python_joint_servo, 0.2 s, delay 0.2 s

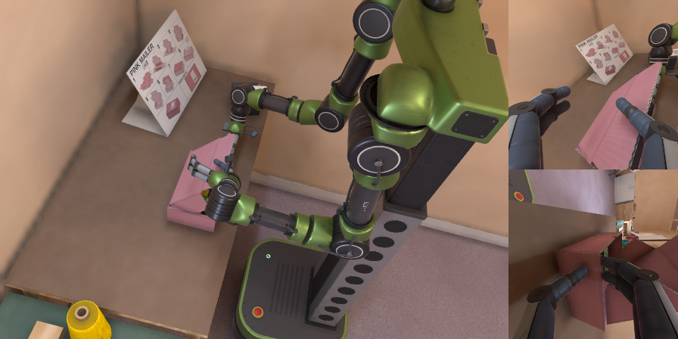R joints 19 -3 79 25 -85 -111, 410 -156 76, 2 91 -41, 1 41 91, 20, tips 0 -17 145, 12 20 147, -12 20 147. L joints 2 -15 115 61 -97 2, 452 37 277, 63 -70 -33, -77 -51 -38, 65, tips 0 42 146, 12 -41 147, -12 -41 147. Torso joints 763. Base. Camera 303 877 1372, 0 -62 -79, -97 -19 14
right.servo_j([0.323, -0.050, 1.386, 0.429, -1.487, -1.939])
right.gripper.move(0.020)
right.move_thumb(0.000, -0.017, 0.145)
right.move_index(0.012, 0.020, 0.147)
right.move_middle(-0.012, 0.020, 0.147)
left.servo_j([0.033, -0.258, 2.010, 1.062, -1.700, 0.038])
left.gripper.move(0.065)
left.move_thumb(0.000, 0.042, 0.146)
left.move_index(0.012, -0.041, 0.147)
left.move_middle(-0.012, -0.041, 0.147)
torso.move(0.763)
base.move(0.000, 0.000, 0.000)

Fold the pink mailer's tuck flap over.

right.servo_j([0.318, -0.051, 1.373, 0.422, -1.466, -1.931])
right.gripper.move(0.008)
right.move_thumb(0.000, -0.018, 0.146)
right.move_index(0.012, 0.014, 0.146)
right.move_middle(-0.012, 0.014, 0.146)
left.servo_j([0.047, -0.374, 1.939, 1.053, -1.600, -0.164])
left.gripper.move(0.066)
left.move_middle(-0.012, -0.041, 0.146)
